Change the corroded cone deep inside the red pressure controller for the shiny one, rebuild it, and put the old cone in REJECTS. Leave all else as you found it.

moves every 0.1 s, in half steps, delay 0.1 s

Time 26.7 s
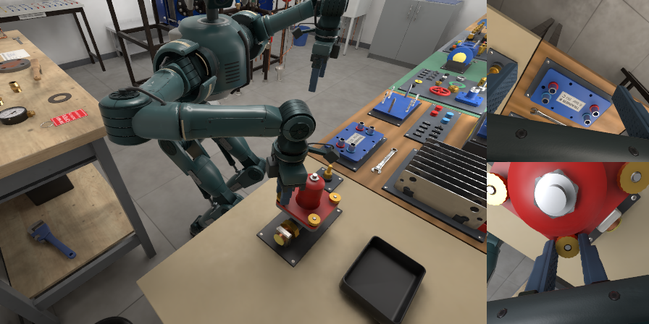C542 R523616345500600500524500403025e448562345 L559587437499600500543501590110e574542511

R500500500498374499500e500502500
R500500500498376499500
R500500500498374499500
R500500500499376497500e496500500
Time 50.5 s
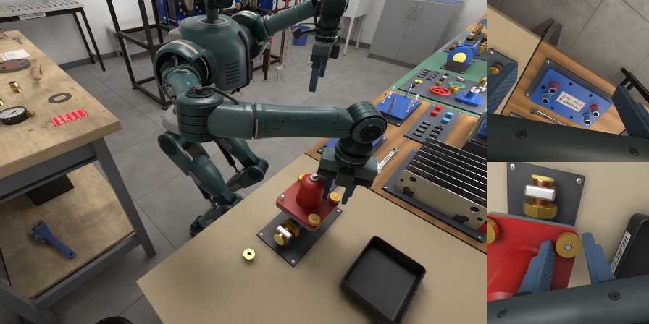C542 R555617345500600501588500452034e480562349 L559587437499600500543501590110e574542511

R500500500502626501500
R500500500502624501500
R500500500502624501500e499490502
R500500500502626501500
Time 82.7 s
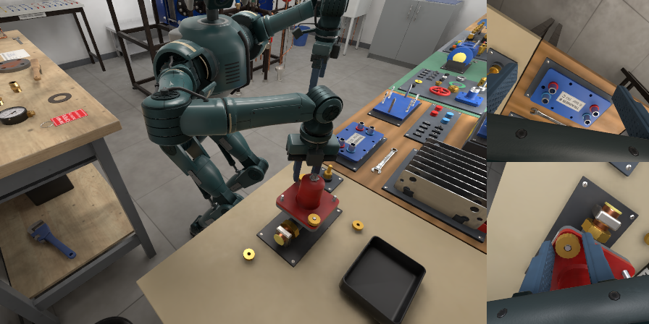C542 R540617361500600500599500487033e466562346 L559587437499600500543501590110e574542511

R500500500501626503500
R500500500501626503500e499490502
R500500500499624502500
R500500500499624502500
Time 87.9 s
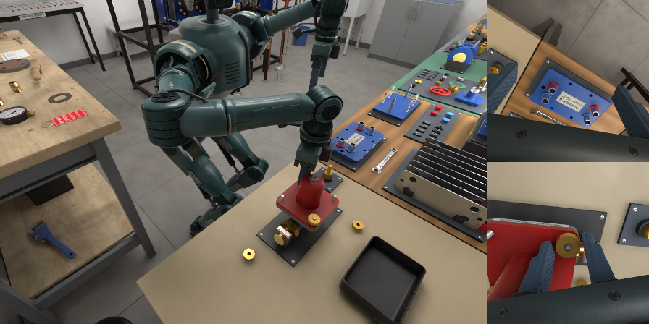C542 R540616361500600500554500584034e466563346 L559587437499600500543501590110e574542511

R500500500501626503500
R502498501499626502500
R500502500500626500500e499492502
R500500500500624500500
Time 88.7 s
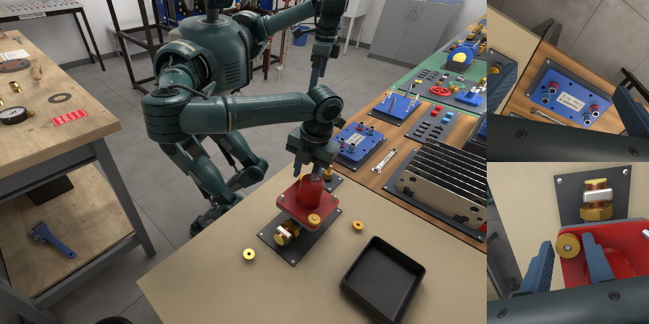C542 R540617361499600501570501428034e466561346 L559587437499600500543501590110e574542511

R500498500499626502500
R500500500499626502500
R500500500500626500500e499492502
R500500500500626500500
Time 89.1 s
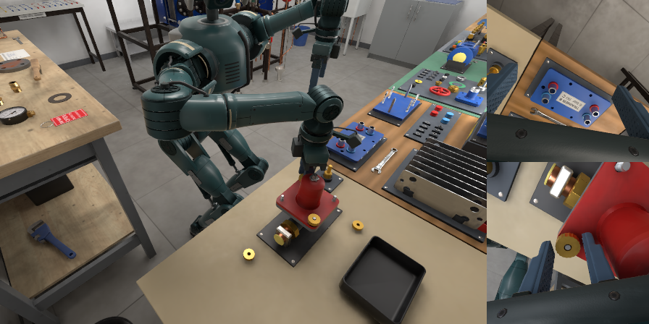C542 R540616361499600500487500401034e466559346 L559587437499600500543501590110e574542511

R500500500502626501500
R500502500501624503500
R500500500501624503500e501488503
R500500500499624502500
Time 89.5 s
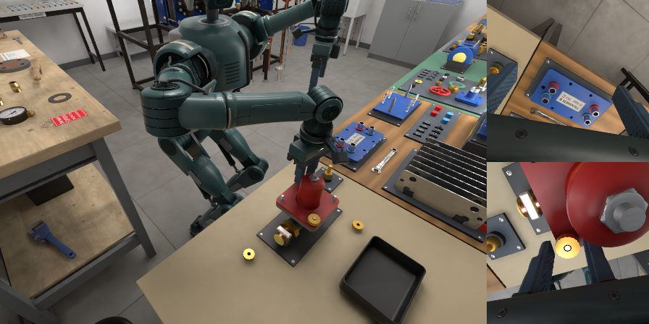C542 R540617361499600501414500449034e466558346 L559587437499600500543501590110e574542511

R500498500500616500466
R500500500500576500500
R500500500500532500500
hold
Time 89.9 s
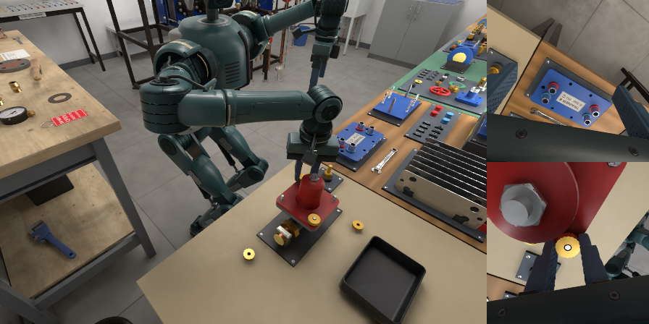C542 R540616361500600500401500513026e466557347 L559587437499600500543501590110e574542511

R500500500500492500500
R500500500500448500500
R500500500500404500500e502500501
R500500500500380500500
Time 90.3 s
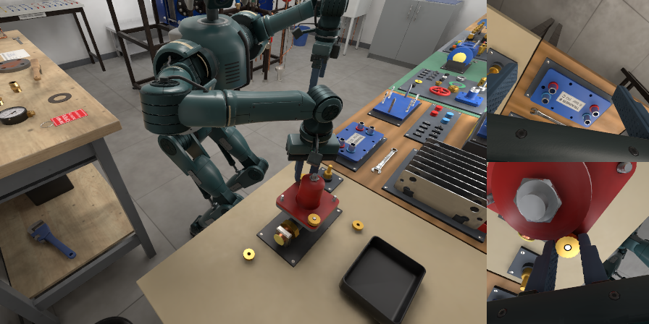C542 R540616361500600501402500480025e466557347 L559587437499600500543501590110e574542511

R500500500499374497500
R500500500499376497500
R500500500499376497500e498502499
R500500500501374498500
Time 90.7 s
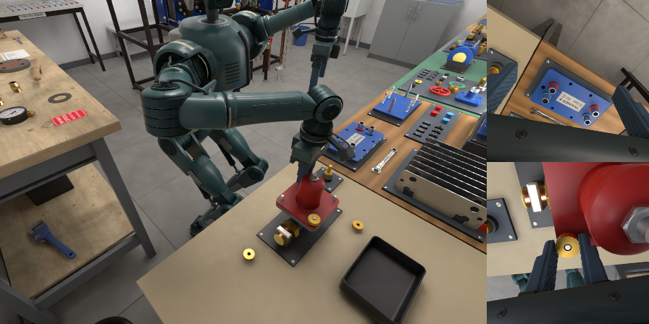C542 R540616361499600500445500417025e466558346 L559587437499600500543501590110e574542511

R500500500501374498500
R500500500501374498500
R500500500501374498500
R500500500501374498500e500502500
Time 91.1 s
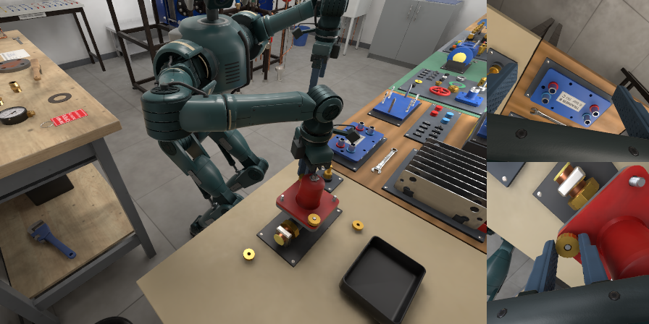C542 R540616361499600501542501409025e466560346 L559587437499600500543501590110e574542511

R500500500499376497500
R500500500499374497500
R500500500499372497500
R500500500501374498500e498502499
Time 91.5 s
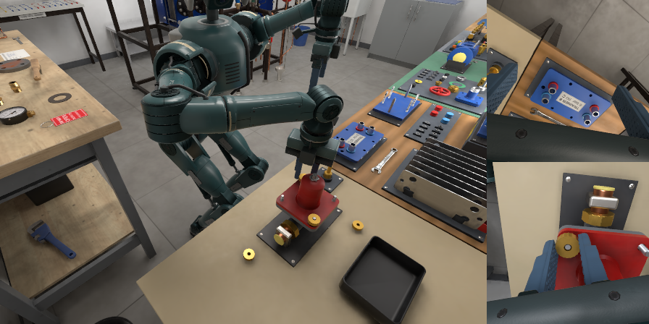C542 R540616361499600500597501476025e466561346 L559587437499600500543501590110e574543511

R500500500501374498500
R500500500499374497500
R500500500499374497500
R500500500501374498500e496504499
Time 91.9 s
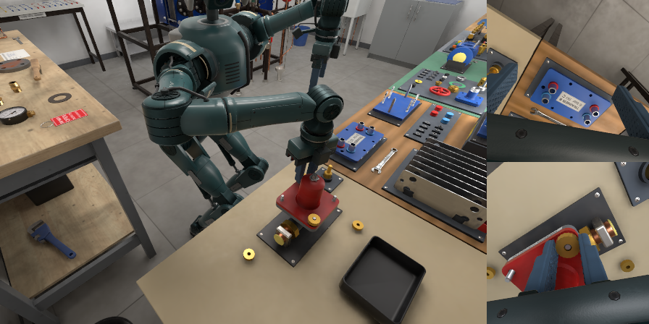C542 R540616361499600500586501552025e466562346 L559587437499600500543501590110e574542511

R500500500501374498500
R500500500501376498500
R500500500501382498500
R500500500501424498500e500500500
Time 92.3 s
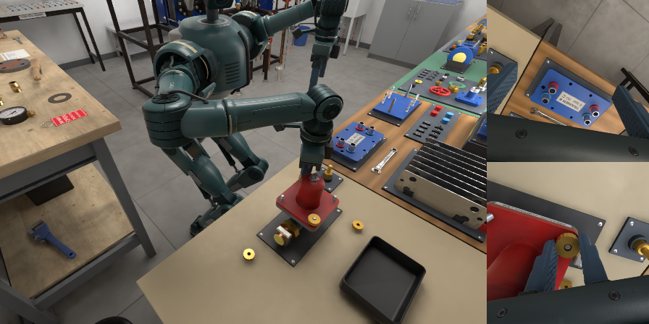C542 R540616361499600500513500599025e466563345 L559587437499600500543501590110e574542511

R500500500503470499500
hold
hold
R500500500500500500510
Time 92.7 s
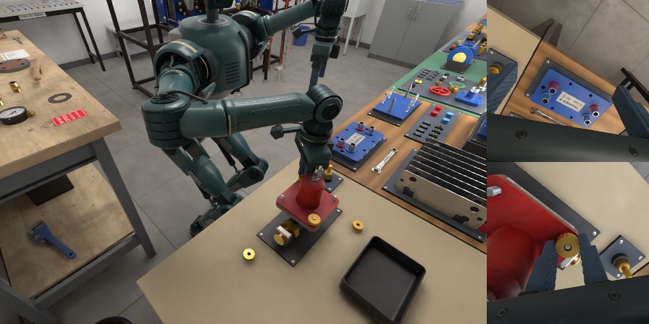C542 R540616361500600500490500599025e466563345 L559587437499600500543501590110e574542511

R500500500500500500508
hold
hold
R500500500502508501500
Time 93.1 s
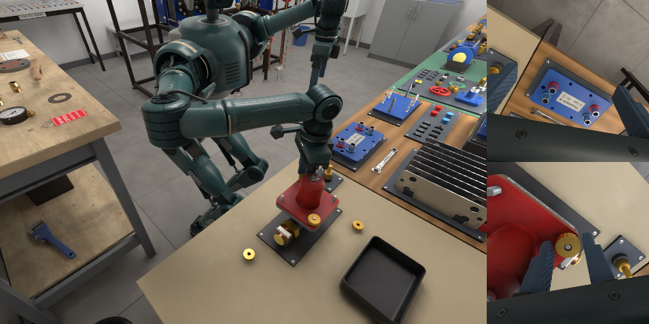C542 R540616361500600500490500599033e466563345 L559587437499600500543501590110e574542511

R500500500502550501500
R500500500501596503500
R500500500499620502500e499490502
R500500500499626502500
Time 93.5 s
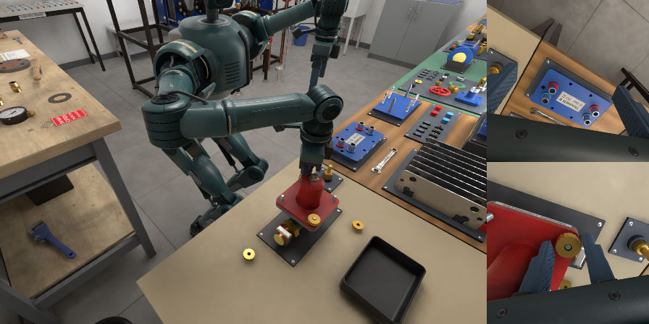C542 R540616361499600501534499594033e466563345 L559587437499600500543501590110e574542511

R500500500500626500500
R500500500502624501500
R500500500502626501500e502494501
R500500500501626503500
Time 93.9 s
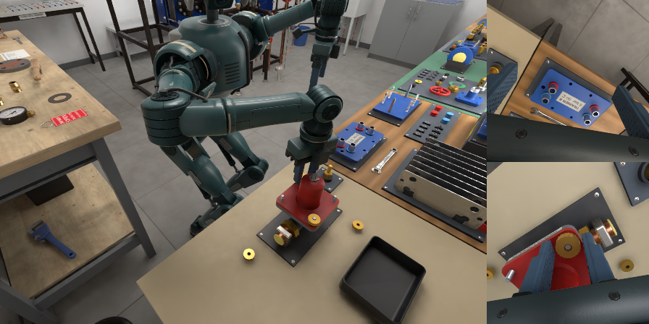C542 R540616361500600501595500532033e466562346 L559587437499600500543501590110e574543511

R500500500499626502500
R500500500499626502500e499492502
R500500500500624500500
R500500500502626501500
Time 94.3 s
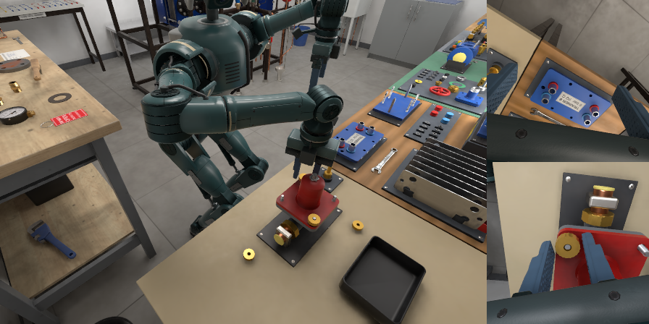C542 R540616360499600500584501445033e466561346 L559587437499600500543501590110e574542511

R500500500502626501500
R500500500501626503500e501488503
R500500500499624502500
R500500500499624502500
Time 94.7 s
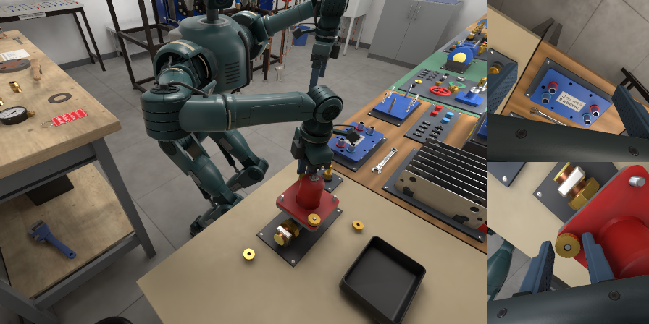C542 R540616360499600501509501400033e466560346 L559587437499600500543501590110e574542511

R500500500499624502500
R500500500501626503500e501490503
R500500500502626501500
R500500500500624500500
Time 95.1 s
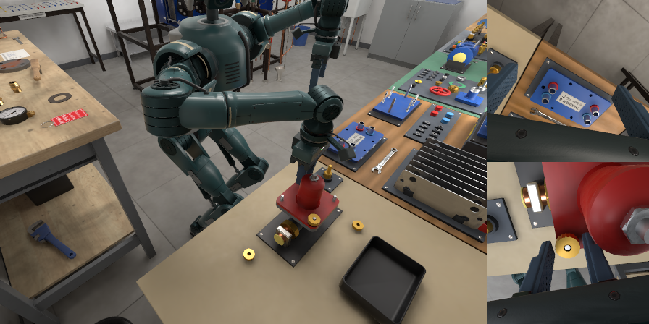C542 R540616361499600501428500431033e466558346 L559587437499600500543501590110e574542511

R500500500499624502500
R500500500501618503467e503488503
R500500500502576501500
R500498500500530500500
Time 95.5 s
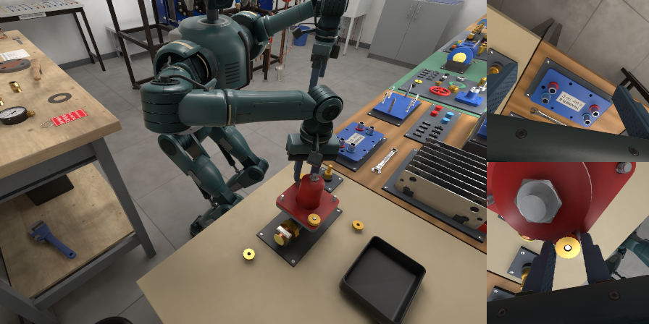C542 R540616360500600501400499508026e466557347 L559587437499600500543501590110e574542511

hold
R500500500500492500500
R500498500500450500500
R500498500498404499500
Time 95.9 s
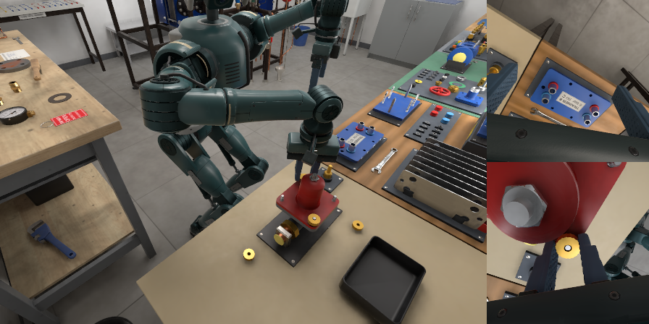C542 R540616360500600501400500508025e466556347 L559587437499600500543501590110e574542511

R500498500499380497500
R500498500501376498500e501508498
R500498500501374498500
R500498500499374497500
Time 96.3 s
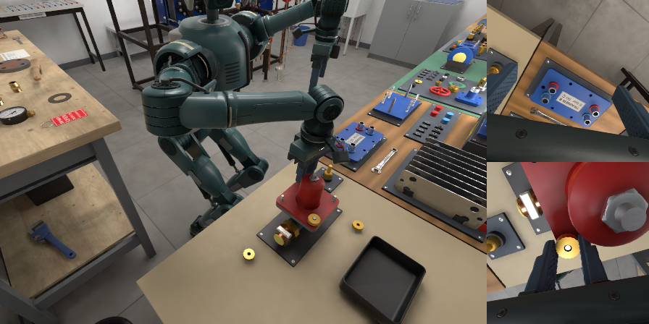C542 R540616361499600501428500431025e466558346 L559587437499600500543501590110e574542511

R500498500500374496500e496504499
R500498500501376498500
R500498500501374498500
R500498500501374498500
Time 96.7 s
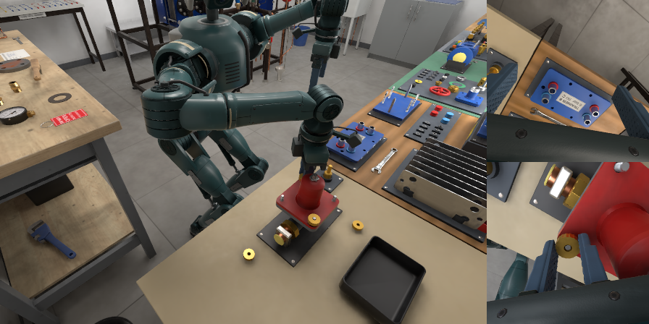C542 R540616361499600500509500400025e466559346 L559587437499600500543501590110e574542511

R500498500501374498500e498502499
R500498500501374498500
R500498500501374498500
R500498500501374498500
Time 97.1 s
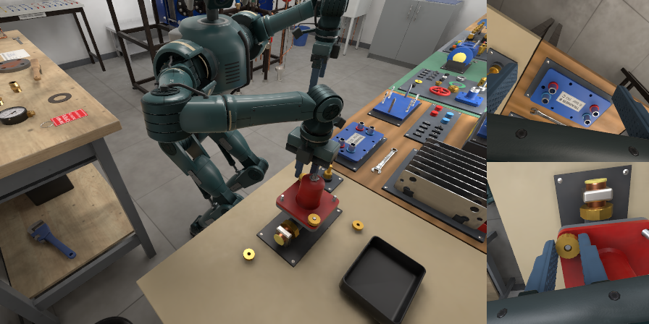C542 R540616361499600501584501445025e466560346 L559587437499600500543501590110e574542511

R500498500499374497500e500502500
R500498500499374497500
R500498500499376497500
R500498500499374497500
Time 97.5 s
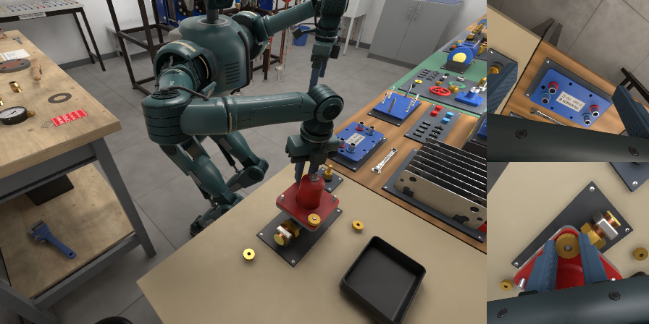C542 R540616361499600501595501532025e466562346 L559587437499600500543501590110e574543511

R500498500499374497500e498502499
R500498500501374498500
R500498500501374498500
R500498500501382498500e498502499
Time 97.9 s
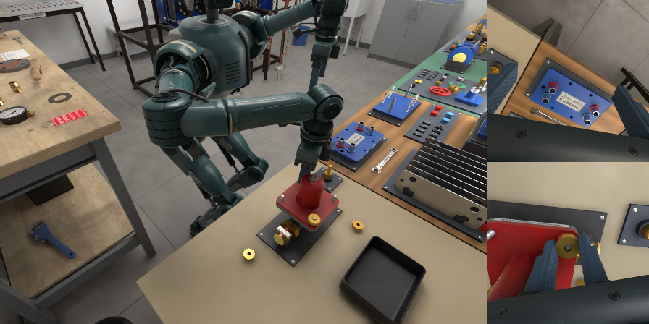C542 R539616361499600500534500594025e466563346 L559587437499600500543501590110e574542511

R502498501501426498500
R502498501501472498500
hold
hold
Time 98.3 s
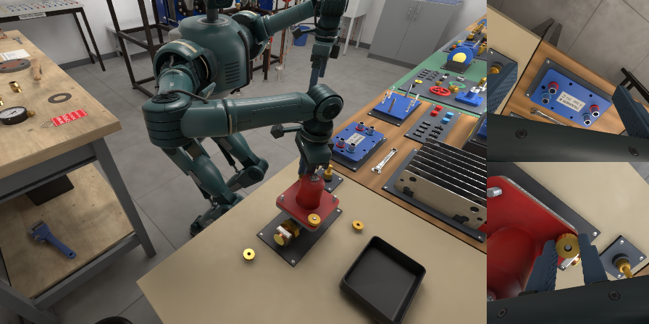C542 R539616361499600500490500600025e466563345 L559587437499600500543501590110e574542511

R500500500503500499510
R500500500503500499508
R500500500500500500500
hold
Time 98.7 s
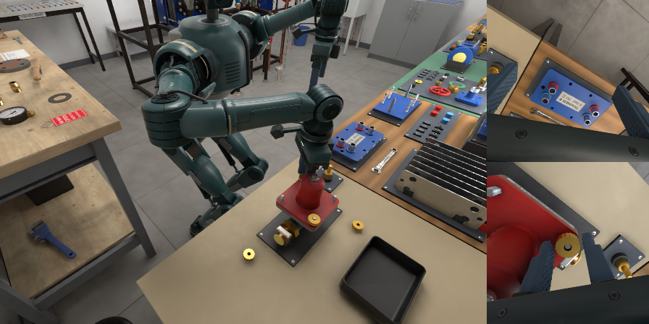C542 R540616361500600501490499599033e466563345 L559587437499600500543501590110e574542511

R500500500500508500500
R500500500500550500500
R500500500502596501500
R500500500501620503500e497492501
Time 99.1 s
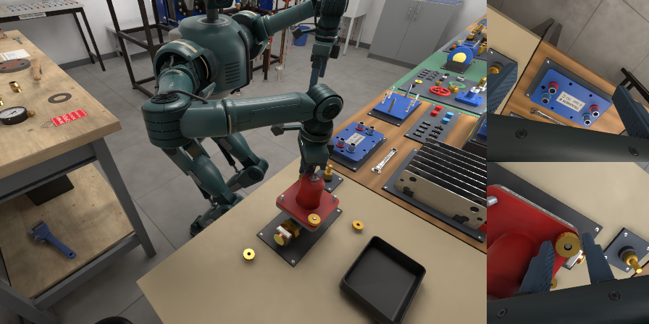C542 R540616361500600500513500599033e466563345 L559587437499600500543501590110e574542511

R500500500501624503500
R500500500499626502500
R500500500499626502500
R500500500502626501500e497492501
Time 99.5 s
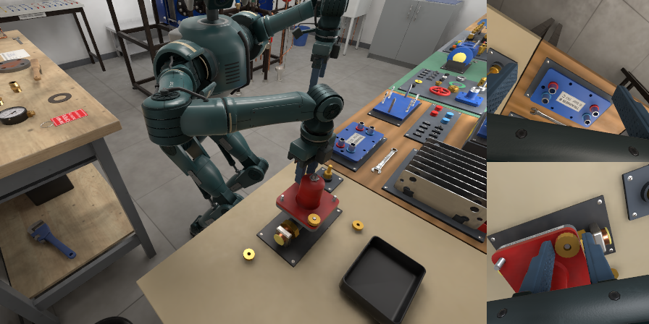C542 R540616361499600500585500552033e466562346 L559587437499600499543501590110e574542511

R500500500502628501500
R500500500500626500500
R498502499499624502500
R500500500501624503500e499490502
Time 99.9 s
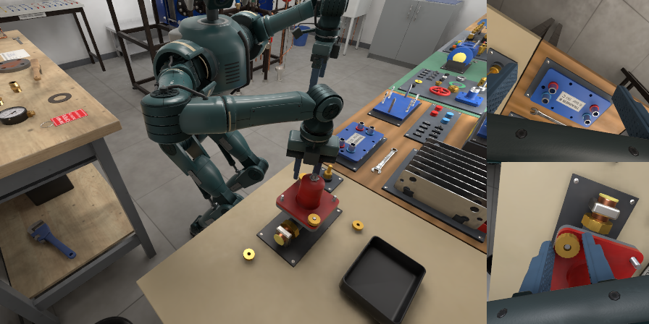C542 R540616361500600500594500465033e466561346 L559587437499600500543501590110e574542511

R500500500501624503500
R500498500500626500500
R500500500500624500500
R500500500499626502500e499490502
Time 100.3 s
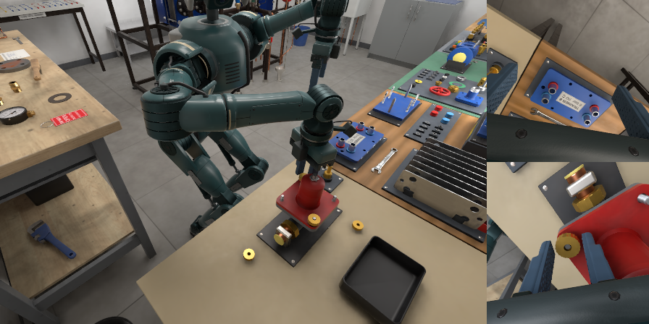C542 R540616361500600500531500405033e466560346 L559587437499600500543501590110e574542511

R500500500501626503500
R500500500502624501500
R500500500502626501500
R500500500499626502500e501488503
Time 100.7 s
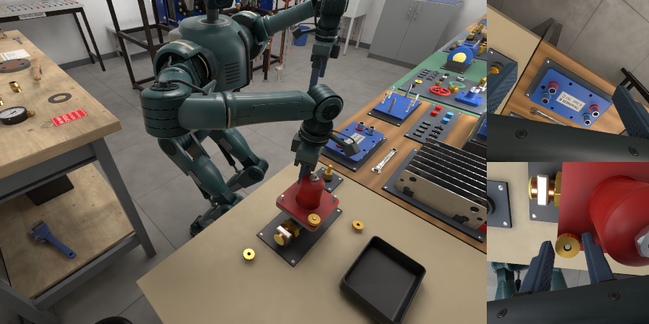C542 R540616360500600501445501417033e466559346 L559587437499600500543501590110e574542511

R500500500499624502500
R499500502499624502500
R500500500501616503467
R500500500502576501500
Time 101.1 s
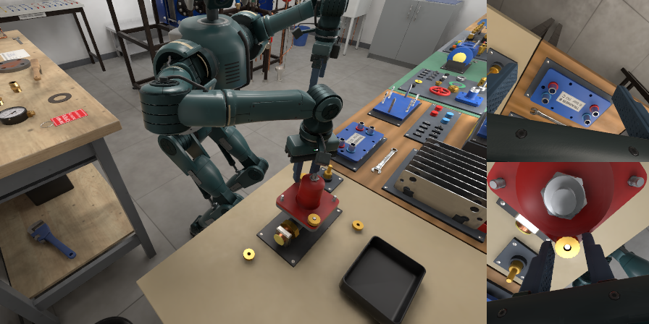C542 R539616361500600500400500491033e466557347 L559587437499600500543501590110e574542511

R500500500500530500500
R500500500
R500500500500490500500
R500500500500450500500e502498501
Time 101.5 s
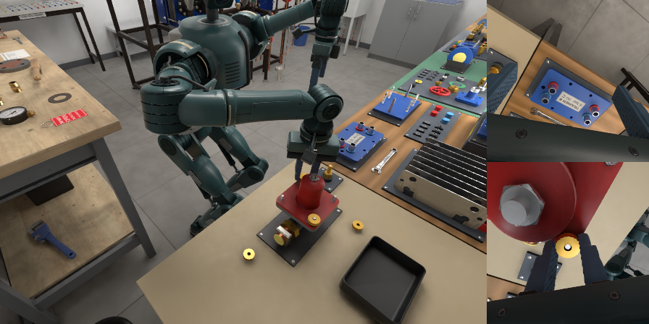C542 R540616361499600500401499513026e466557347 L559587437499600500543501590110e574542511

R500500500500404500500
R500500500499380497500
R500500500499376497500e498504499
R500500500501374498500
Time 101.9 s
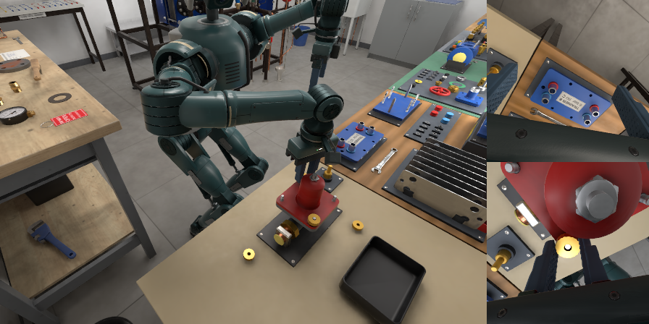C542 R540616361499600500414499449026e466558347 L559587437499600500543501590110e574542511

R500500500501374498500
R500500500501374498500
R500500500501374498500e496504499
R500500500501374496500
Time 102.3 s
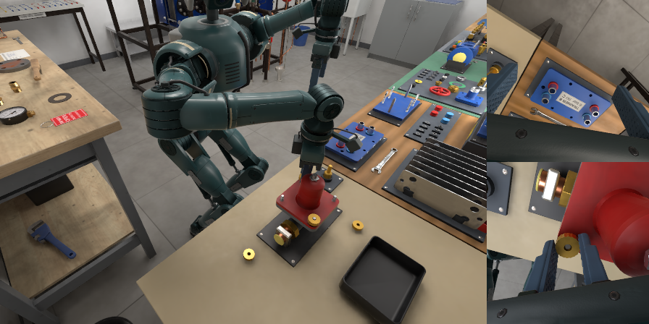C542 R540616361499600500487500401026e467559346 L559587437499600499543501590110e574542511

R500500500501374498500
R500500500501374498500
R500500500501374498500e498502499
R500500500501374498500
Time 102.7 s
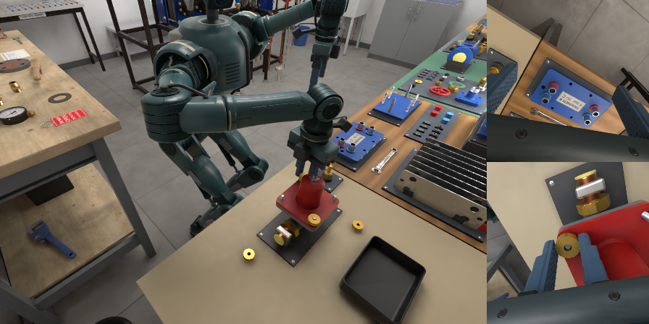C542 R540616361500600500570501428026e466561346 L559587437499600500543501590110e574543511

R500500500501376498500
R500500500499374497500
R500500500499374497500e500502500
R500500500499374497500
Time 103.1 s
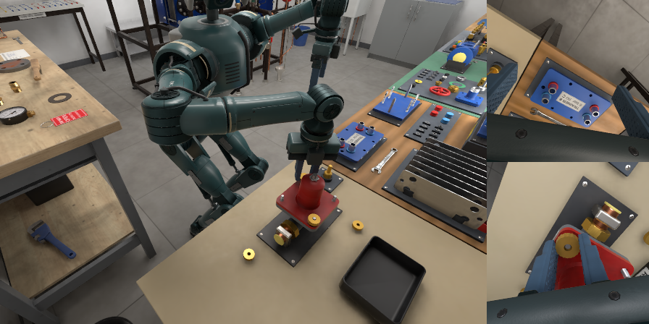C542 R540616361499600501599501510026e466562346 L559587437499600500543501590110e574542511

R500500500499376497500
R500498500501376498500
R500496500501374498500e498502499
R500494500501374498500
